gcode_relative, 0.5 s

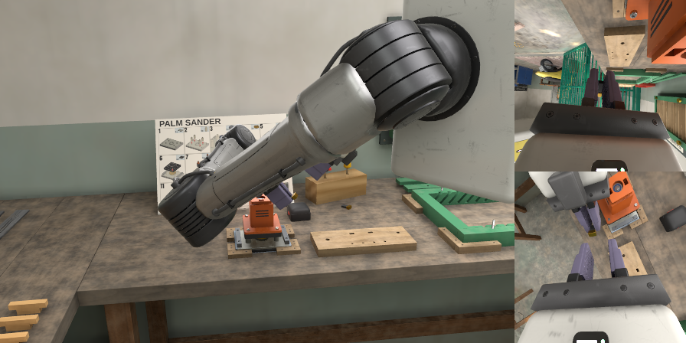R 398 -50 225, 49 40 -78, 57 -82 -6, 27. L 443 7 152, -50 -39 -77, 57 -82 5, 11. Base. Camera -254 717 564, 70 -63 -32, -67 -74 -2

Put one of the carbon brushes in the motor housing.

T1 G91 G1 X15.1 Y29.5 Z-27.8 A-0.1 B-4.1 C2.5 S26.8
T2 G91 G1 X5.2 Y1.8 Z10.4 A0.3 B3.3 C2.8 S0.0
